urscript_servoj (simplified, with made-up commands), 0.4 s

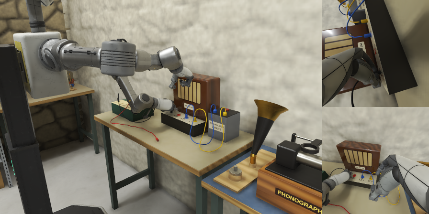R joints 21 91 -31 127 67 -35 69, 572 -359 301, 5 50 -86, 100 -9 1, 20, tips 16 25 122, 17 76 123, 7 47 80, -11 44 71. L joints 75 5 -118 69 3 -70 63, 714 -100 85, 73 50 -47, -60 80 -7, 0, tips 18 -38 122, 19 -59 122, 7 -48 68, -11 -47 60. Torso joints 810. Base. Camera -187 -1340 610, 52 79 -31, 82 -56 -5
right: servoj([0.3672, 1.5958, -0.5409, 2.2161, 1.1638, -0.6183, 1.2055])
right: rq_move(206)
right: set_thumb([0.016, 0.025, 0.122])
right: set_index([0.017, 0.076, 0.123])
right: set_middle([0.007, 0.047, 0.080])
right: set_ring([-0.011, 0.044, 0.071])
left: servoj([1.3132, 0.0879, -2.0660, 1.2088, 0.0569, -1.2221, 1.1077])
left: rq_move(255)
left: set_thumb([0.018, -0.038, 0.122])
left: set_index([0.019, -0.059, 0.122])
left: set_middle([0.007, -0.048, 0.068])
left: set_ring([-0.011, -0.047, 0.060])
set_torso([0.810])
set_base([0.000, 0.000, 0.0000])

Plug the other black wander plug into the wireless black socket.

right: servoj([0.3697, 1.5973, -0.5405, 2.2156, 1.1684, -0.6194, 1.2033])
right: rq_move(205)
left: servoj([1.3124, 0.0901, -2.0649, 1.2125, 0.0571, -1.2193, 1.1062])
left: rq_move(254)
left: set_thumb([0.022, -0.068, 0.107])
left: set_index([0.025, -0.034, 0.105])
left: set_ring([-0.011, -0.046, 0.060])
set_torso([0.809])
set_base([0.000, 0.000, -0.0005])
